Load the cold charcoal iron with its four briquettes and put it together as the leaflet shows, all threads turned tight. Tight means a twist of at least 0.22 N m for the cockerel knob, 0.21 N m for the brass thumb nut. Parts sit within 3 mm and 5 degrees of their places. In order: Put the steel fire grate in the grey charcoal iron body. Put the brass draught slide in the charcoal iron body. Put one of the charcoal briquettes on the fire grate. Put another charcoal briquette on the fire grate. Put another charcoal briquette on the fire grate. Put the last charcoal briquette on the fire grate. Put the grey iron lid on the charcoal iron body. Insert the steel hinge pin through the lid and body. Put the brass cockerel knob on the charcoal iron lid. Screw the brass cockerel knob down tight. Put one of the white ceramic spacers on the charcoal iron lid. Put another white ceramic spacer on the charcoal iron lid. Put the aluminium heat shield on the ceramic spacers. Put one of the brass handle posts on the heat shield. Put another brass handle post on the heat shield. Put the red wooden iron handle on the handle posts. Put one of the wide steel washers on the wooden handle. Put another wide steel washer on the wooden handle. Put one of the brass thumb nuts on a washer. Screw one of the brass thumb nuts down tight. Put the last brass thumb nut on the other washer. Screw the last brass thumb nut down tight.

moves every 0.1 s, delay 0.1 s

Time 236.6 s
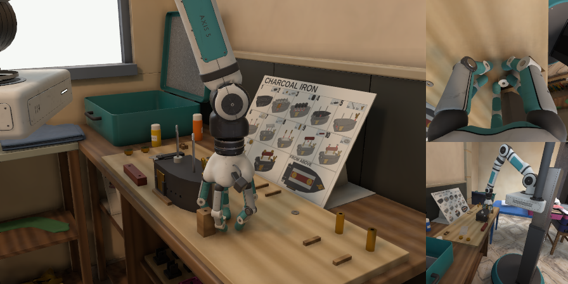C518 R508603436500600500429500570038t500475647i525492646m517522647r483522647l474492646e466448433

Rt500504498i495502498m495494497r506494497l506502498
Rt500507496i491503495m492490495r509490494l510503495
Rt500507497i491503496m491491495r509490495l510503496
Rl506502497
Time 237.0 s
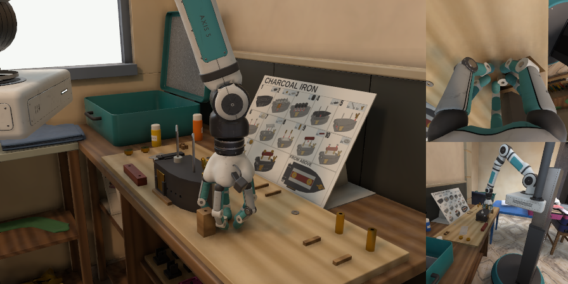C518 R508603436500600500429500570026t500481643i518494642m517515644r485514644l483495643e466448433

Rt500501500m492496497r508496497
hold
hold
Rr507499497
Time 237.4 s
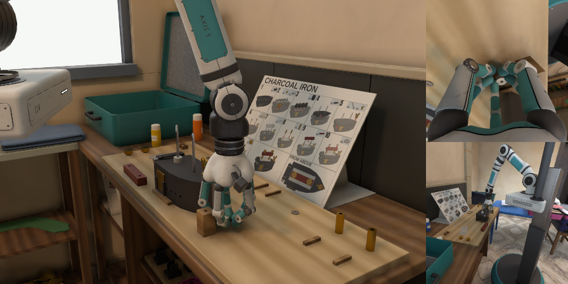C518 R508603436500600500429500570023t500483643i515495642m516513644r485512644l485495641e466448433

R500499499t500494503i508497505m499505503r499507503l492497505
R502499498m499506504r499508504
R505499496t500495503i506498504m498507503r500508504
R507499494m496505501r503506501
